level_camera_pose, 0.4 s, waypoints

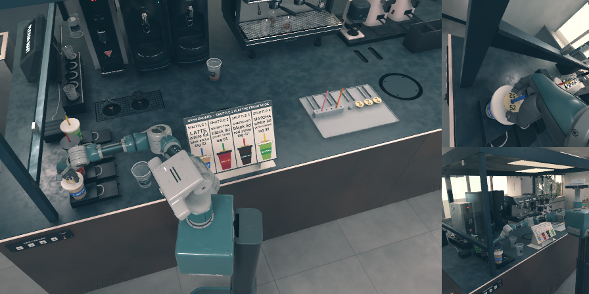R -657 1270 888, -2 100 0, -89 -2 45, 42, tips 15 18 124, 24 75 126, 7 74 126, -10 41 60, -22 40 55. Base. Camera 1438, 0 77 64, 100 0 0
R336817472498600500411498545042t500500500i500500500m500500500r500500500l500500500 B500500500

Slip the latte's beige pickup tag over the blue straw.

R336818472498600500411498545039t500501500i500500501m500499500
